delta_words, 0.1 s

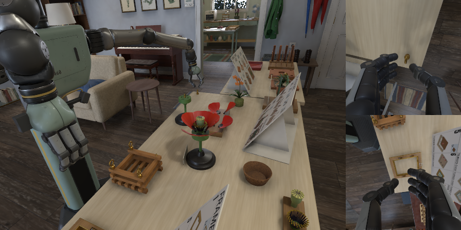R -268 285 361, 0 100 0, 86 0 -52, 20, tips 0 -20 145, 23 18 147, 0 18 146, -23 18 147. L 144 530 1433, 19 98 -8, -91 20 37, 26, tips 0 22 145, 23 -21 146, 0 -21 146, -23 -21 146. Base. Camera 607, -3 48 88, 100 7 0

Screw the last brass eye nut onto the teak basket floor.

R right 0 tipaway 0 open 1t500501500i500500500m500500500r500500500 L down 3 near 1 open 1t500500500i500499500m500500500r500500500 B500500500
